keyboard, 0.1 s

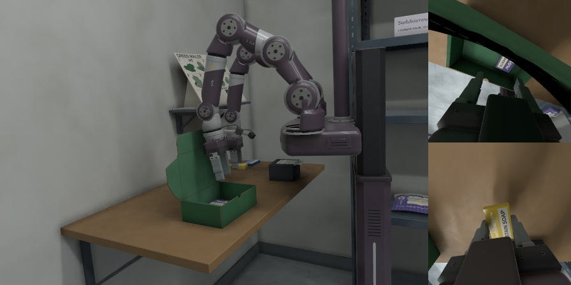R 76 353 1535, 3 100 -1, 35 0 94, 49. L 8 297 1164, 16 99 -5, 31 0 95, 70. Base. Camera 433, -1 16 99, 100 8 0

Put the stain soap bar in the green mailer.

R> d14 r13 w2 k1 l2 x10
